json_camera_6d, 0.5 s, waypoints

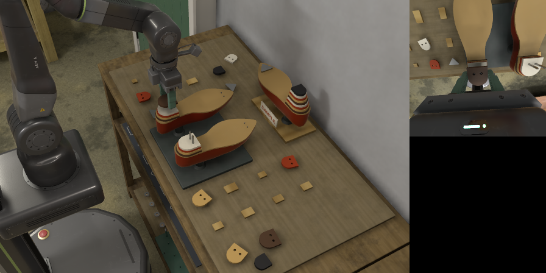R -104 -109 1269, 0 66 75, 45 67 -59, 46. Base. Camera 1919, 0 -66 -76
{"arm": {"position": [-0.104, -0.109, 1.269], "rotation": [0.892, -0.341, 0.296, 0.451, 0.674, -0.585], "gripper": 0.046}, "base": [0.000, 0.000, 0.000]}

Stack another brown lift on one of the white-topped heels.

{"arm": {"position": [-0.104, -0.094, 1.285], "rotation": [0.893, -0.340, 0.296, 0.451, 0.674, -0.585], "gripper": 0.035}, "base": [0.000, 0.000, 0.000]}
